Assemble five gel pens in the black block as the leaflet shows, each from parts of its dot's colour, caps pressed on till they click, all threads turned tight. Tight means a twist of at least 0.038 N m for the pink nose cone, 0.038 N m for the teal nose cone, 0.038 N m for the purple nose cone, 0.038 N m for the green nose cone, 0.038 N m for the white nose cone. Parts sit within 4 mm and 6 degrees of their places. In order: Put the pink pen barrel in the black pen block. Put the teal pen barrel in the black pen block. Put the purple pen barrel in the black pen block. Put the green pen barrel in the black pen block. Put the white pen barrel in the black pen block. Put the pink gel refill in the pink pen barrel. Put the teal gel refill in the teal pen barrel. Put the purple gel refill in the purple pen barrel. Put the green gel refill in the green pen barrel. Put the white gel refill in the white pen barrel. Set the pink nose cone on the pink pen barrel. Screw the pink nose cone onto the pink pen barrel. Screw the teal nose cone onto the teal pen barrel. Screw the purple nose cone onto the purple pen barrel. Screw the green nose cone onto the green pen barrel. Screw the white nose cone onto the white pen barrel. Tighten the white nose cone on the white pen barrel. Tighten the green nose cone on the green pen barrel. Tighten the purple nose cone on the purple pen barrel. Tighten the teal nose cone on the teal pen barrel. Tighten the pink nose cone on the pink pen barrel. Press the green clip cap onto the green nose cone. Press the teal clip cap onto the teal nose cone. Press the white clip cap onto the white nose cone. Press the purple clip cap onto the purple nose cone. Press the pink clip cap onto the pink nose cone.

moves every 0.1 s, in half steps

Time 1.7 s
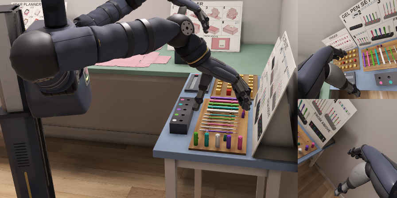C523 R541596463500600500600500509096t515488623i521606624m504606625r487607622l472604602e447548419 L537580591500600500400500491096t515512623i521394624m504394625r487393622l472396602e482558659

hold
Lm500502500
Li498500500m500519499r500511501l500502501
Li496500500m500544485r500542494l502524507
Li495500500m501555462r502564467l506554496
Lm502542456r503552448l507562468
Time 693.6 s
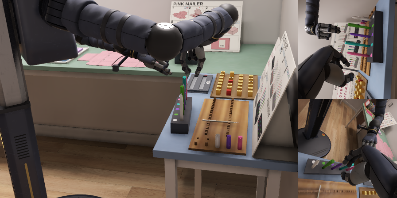C523 R535606551498600503417497556019t515530624i524564625m507564625r490540566l479539560e507560481 L515622601576564504465537586009t515470624i516436625m506456574r490459566l478461559e420599683

R525544413
R526550415499502498500
R526552415499502498500e481496475
R524554416497502499500
R522554418497502499500
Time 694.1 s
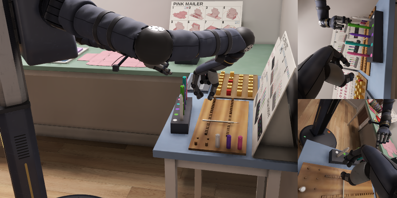C523 R543620527499600502419498559019t515530624i524564625m507564625r490540566l479539560e501560473 L515622602576564504465537586009t515470624i516436625m506456574r490459566l478461559e420599683

R521556421498502501500
R522554424498504501500
R518550437
R514542449499502498500
R509530465
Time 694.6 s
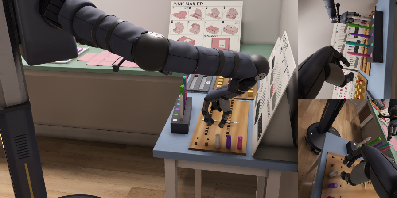C523 R548634508499600502421498561019t515530624i524564625m507564625r490540566l479539560e500564473 L515622602576564504465537586009t515470624i516436625m506456574r490459566l478461559e420599683

R506520481497502499500
R502510493
hold
hold
R500508500499500498500
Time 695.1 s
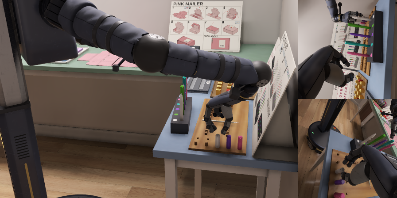C523 R549637506500600501421499561019t515530624i524564625m507564625r490540566l479539560e500565473 L515622602576564504465537586009t515470624i516436625m506456574r490459566l478461559e420599683

R500518500
R500522500497500499500
R500520500
R500516500
R500510500
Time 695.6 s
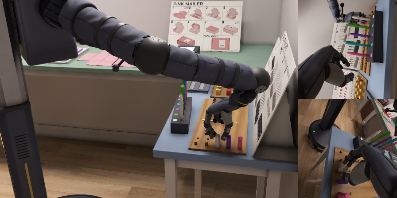C523 R549642505500600500421501561019t515530624i524564625m507564625r490540566l479539560e501567475 L515622602576564504465537586009t515470624i516436625m506456574r490459566l478461559e420599683

hold
hold
Rt500504500i500496500m500496500
Rt500505500i500495500m500495500
R500500500i500495500m500495500
Rt500504500i500495500m500495500
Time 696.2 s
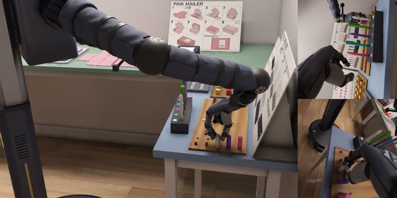C523 R549642506500600500421501561010t515534624i524560625m507560625r490540566l479539560e501567475 L515622602576564504465537586009t515470624i516436625m506456574r490459566l478461559e420599683

Rt500504500i500495500m500495500
Rt500504500i500494500m500495500
Rt500501500i499499500m500499500
Rt501506498i499498499m499498499r500500499l500500499
Rt501511496i498496498m499496497r500500497l500500497
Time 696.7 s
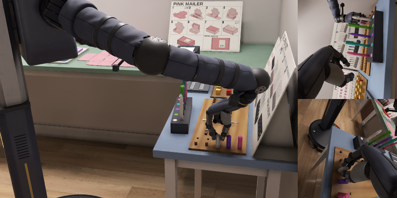C523 R549642506500600500421501561006t515535625i524556626m507557626r490540566l479539559e501567475 L515622602577564504465537586009t515470624i516436625m506456574r490459566l478461559e420599683

Rt501513496i499494498m499495497
Rt501509497i499495498r500500497
Rt501507498m500497498r500500497l501501498
Rl501501498
Rr500500497l501501498
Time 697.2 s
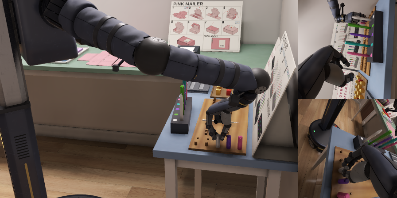C523 R549642506500600500421501561004t515537624i524556625m506556625r490540561l479540555e501567475 L515622602576564504465537586009t515470624i516436625m506456574r490459566l478461559e420599683

Ri499496499r500500497l500500498
R498498501
R499486503r500501498l500500498
R496470506500498500500
R486452520500496500500e492472482
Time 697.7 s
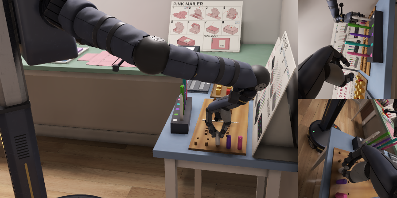C523 R548639506500600500421501561005t515537624i524556626m506556625r490541558l479540553e500566474 L515622602576564504465537586009t515470624i516436625m506456574r490459566l478461559e420599683

R472440535500496500500t500507498m500497499r499501499l500501499
R462434549500496500500
R455434560
R453436565501496502500t501509497i499495497m500496498r500501499
R451440566t501510497i499494498m500495498l500500499
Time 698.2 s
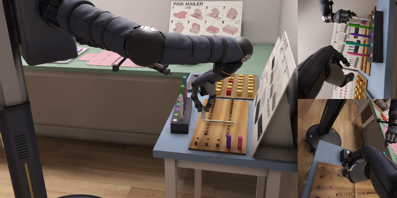C523 R538622520501600499418501558004t514537624i524556626m506557625r490542557l478541552e496559468 L515622602577564504465537586009t515470624i516436625m506456574r490459566l478461559e420599683

R449444566501496502500r500501499
R451448566r500501499
R456456557502498499500i498494498
R464466549502496499500
R474480534501496502500
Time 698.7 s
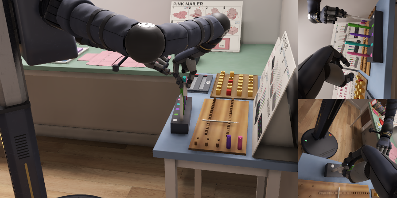C523 R525609536501600499417501555004t514537624i524556626m506557625r490543556l478541551e497557468 L515622602577564504465537586009t515470624i516436625m506456574r490459566l478461559e420599683

R484492520501496502500
R493498509
Rt501507498i499496498m500497499
hold
hold
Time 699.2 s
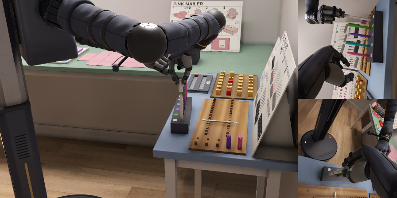C523 R523608539501600500416501554004t514537624i524556625m506557625r490543556l478541551e498557469 L515622602576564504465537586009t515470624i516436625m506456574r490459566l478461559e420599683

R503502501498500505500t501511497i499494498m500494498
R505504502496500508500t502512496i499493498m499494497e513502514
R503510501498500505500
R500518500499500503500
R499524498
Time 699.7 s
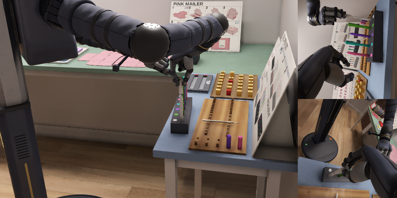C523 R524610539496600498416498554003t515537624i524556626m506556625r490543556l478541551e499558470 L515622602576564504465537586009t515470624i516436625m506456574r490459566l478461559e420599683

R500526500i498493497
R500528500
R500526500
R500522500
R498516501
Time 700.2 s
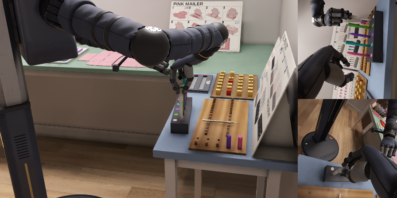C523 R524617539496600498416498554003t515537624i524556625m506556625r490543556l478541551e499560471 L515622602576564504465537586009t515470624i516436625m506456574r490459566l478461559e420599683

R498512501
R500510500
R499512498t501513495i498493497m500494498
R501514497t502515494i498492497
Rt502517494i498491497m500493497
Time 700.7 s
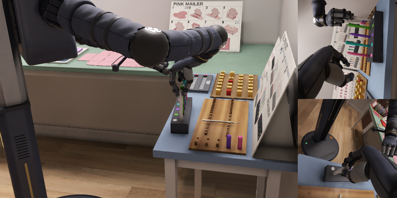C523 R524619539497600498416498554003t514537624i523556625m506556625r490543556l478541551e499561471 L515622602577564504465537586009t515470624i516436625m506456574r490459566l478461559e420599683

hold
R499504498t502516494
R497498499500500500500
R499492498
R499486498
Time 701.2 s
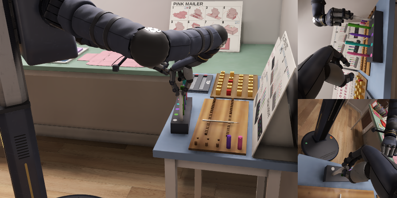C523 R523618539497600498416498554003t514538624i524556625m506556625r490543556l478541551e499560471 L515622602576564504465537586009t515470624i516436625m506456574r490459566l478461559e420599683

R497482499
R498484501
hold
hold
hold
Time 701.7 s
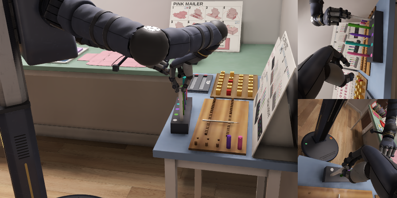C523 R523615539497600498416498554003t514538624i524556625m506556625r490543556l478541551e499560470 L515622602577564504465537586009t515470624i516436625m506456574r490459566l478461559e420599683

R501508497t501515495
R501516497
R499514498t501513495m500493497
R499510498t501510497i499494498m500495498
Rt501504499i500498499m500498499
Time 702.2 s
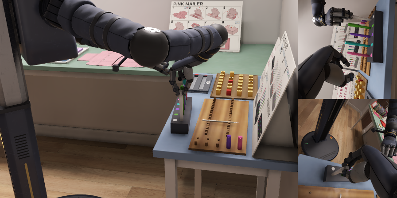C523 R523618539497600498416498554003t514537624i524555625m506556625r490543556l478541551e499560470 L515622602576564504465537586009t515470624i516436625m506456574r490459566l478461559e420599683

Rt500499500i500501500m500501500
Rt500498500i500503500m500502500
Rt500497500i500504500m500503500
Rt500496500i500504500m500504500
Rt501495500i500506500m500506500r500500503l500499504
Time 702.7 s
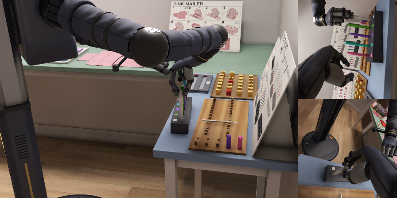C523 R523618539497600498416498554011t514533624i524560625m506560625r490543556l478541551e499560470 L515622602576564504465537586009t515470624i516436625m506456574r490459566l478461559e420599683

Rr500499504l500499503
Rr500498507l501498506
Rr500499504l501500503
R500498500r500501504l500501503
R500486500r500500502l500500502
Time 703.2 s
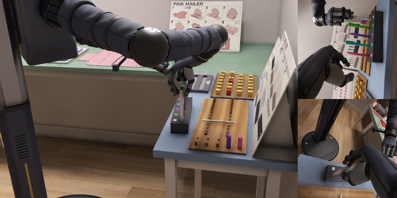C523 R523618539497600498416498554019t515530624i524564625m506564625r490541563l478540557e499560470 L515622602576564504465537586009t515470624i516436625m506456574r490459566l478461559e420599683

R500472500r500500502
R501450497500502500500
R507434491r500499501l501500501
R526444472502504499500r500499501l501500501e497474492
R547468452e495484493
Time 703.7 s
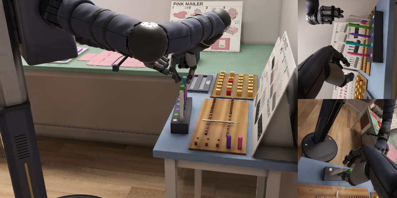C523 R525606537497600498416498555019t515530624i524564625m506564625r490541565l479540559e498556469 L515622602577564504465537586009t515470624i516436625m506456574r490459566l478461559e420599683

R556504441500504500500r500500501l500499501e497498497
R556538441r500500501e504508505
R554552443499502498500e507510508
R553558446499502498500
R551560446499504498500
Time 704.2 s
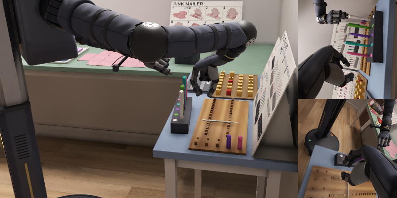C523 R542614520497600500418498558019t515530624i524564625m506564625r490540566l479539560e499558470 L515622602576564504465537586009t515470624i516436625m506456574r490459566l478461559e420599683

R547564448499504498500
R546564448
R545564453501502496500
R537556462
R529546469499502498500
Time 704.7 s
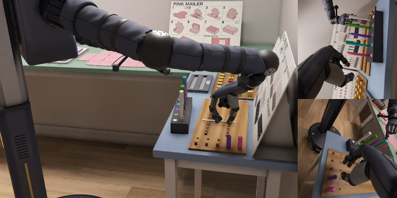C523 R554631506499600500420499560019t515530624i524564625m506564625r490540566l479539560e504564478 L515622602576564504465537586009t515470624i516436625m506456574r490459566l478461559e420599683

R518534479499504498500
R511524488
hold
R502502499
hold
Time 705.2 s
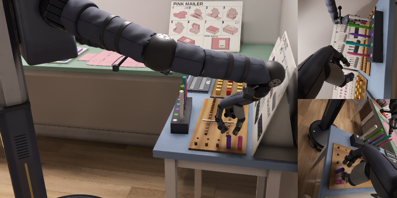C523 R557636503499600500421499561019t515530624i524564625m506564625r490540566l479539560e506567482 L515622602576564504465537586009t515470624i516436625m506456574r490459566l478461559e420599683

hold
R501510502499502498500
R501520502
R499522503
R500522500
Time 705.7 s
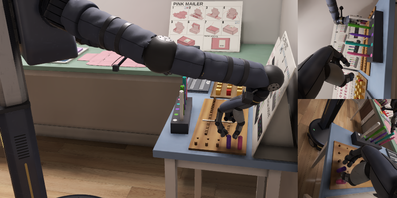C523 R557640504500600500422500562019t515530624i524564625m506564625r490540566l479539560e506569482 L515622602576564504465537586009t515470624i516436625m506456574r490459566l478461559e420599683

R500518500
R498510501
R500504500
hold
hold
Rt500503500i500496500m500496500
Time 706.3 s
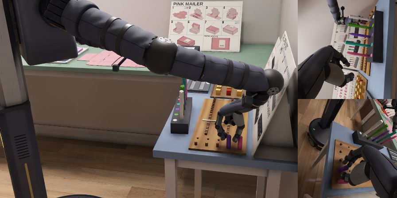C523 R557643503500600500422500562019t515530624i524564625m506564625r490540566l479539560e506570484 L515622602576564504465537586009t515470624i516436625m506456574r490459566l478461559e420599683

Rt500504500i500495500m500495500
Rt500504500i500495500
Rt500504500i500495500m500495500
Rt500503500i500495500m500495500
Rt500503500i500494500m500495500
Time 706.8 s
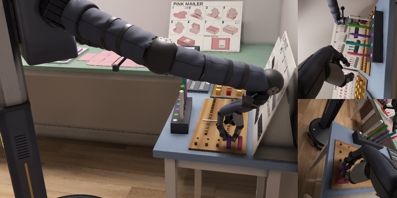C523 R557643503500600500422500562007t515535624i524557626m506557625r490540566l479539560e506570484 L515622602576564504465537586009t515470624i516436625m506456574r490459566l478461559e420599683

Rt500499500i499494500m500495500
Rt500503499i499498499m500499499
Rt501508497i499498498m500498498r500500498l500501498
Rt502514496i499497498m500497498r500500497l501500497
Ri499496498m500496498l501500497
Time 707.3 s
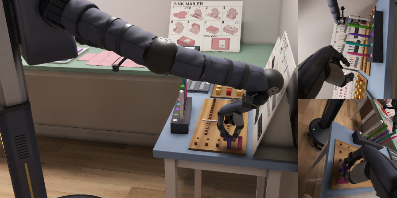C523 R557642503500600500422500562005t515536624i524556625m506556625r490540564l479539558e506570484 L515622602576564504465537586009t515470624i516436625m506456574r490459566l478461559e420599683

Rt501510497i499494498r500500497l501501497
Rm500495497r500500497l501500497
Rl500500498
Ri498494498r500500497l500500498
R498498501
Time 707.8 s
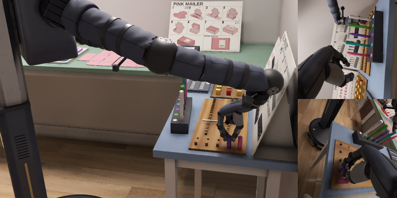C523 R557643503500600500422500562004t515536624i524556625m506556625r490540560l479539555e506570484 L515622602576564504465537586009t515470624i516436625m506456574r490459566l478461559e420599683

R497486503500498500500r500501497l500501498
R496472508
R488458525500496500500
R477450544r499501498l500501498e488472470
R468448562500498500500e486472471
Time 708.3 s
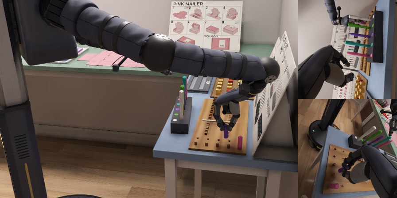C523 R554634509500600500420500560004t515536624i524556626m506556625r490541557l479541552e504566479 L515622602576564504465537586009t515470624i516436625m506456574r490459566l478461559e420599683

R464450572500498500500e486482477
R461452577r500502499e493486486
R459456578501498502500e497486492
R460458580503496501500
R460458580
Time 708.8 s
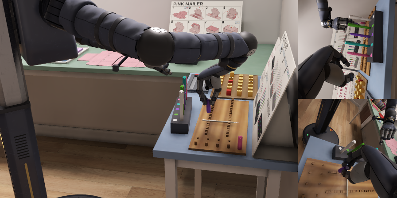C523 R544621530500600500419501558004t515536624i524556626m506556625r490543556l478541551e503561475 L515622602576564504465537586009t515470624i516436625m506456574r490459566l478461559e420599683

R460460580500498500500
R460462580500496500500
R460464580
R461466577501498502500
R467470569
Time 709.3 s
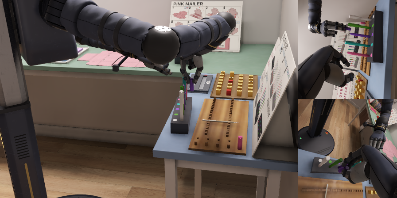C523 R533612550501600499417501556004t515536624i524556626m506556625r490543556l478541551e507562480 L515622602576564504465537586009t515470624i516436625m506456574r490459566l478461559e420599683

R473478556503498501500e517496524
R480488539502496499500
R487496524
R493500511
R499500503501500502500
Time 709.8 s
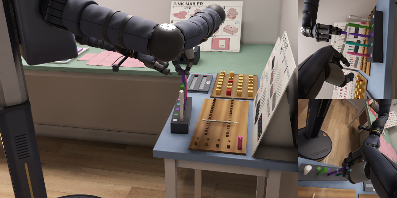C523 R527608561501600500416501554004t515536624i524556626m506556625r490543556l478541551e509562485 L515622602576564504465537586009t515470624i516436625m506456574r490459566l478461559e420599683

hold
hold
R502502499499498503500t500512496i499493497
R502504499498498505500t501516494i498491496m499493497
R502512499
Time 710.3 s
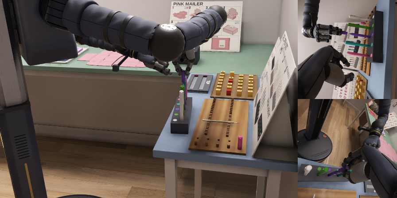C523 R528608561498600499415499553003t514537624i524555625m506556625r490543556l478541551e510562486 L515622602576564504465537586009t515470624i516436625m506456574r490459566l478461559e420599683

R501520497t502516494m499492497l500501500
R499524498
R500526500i498491497
R500528500
R500526500
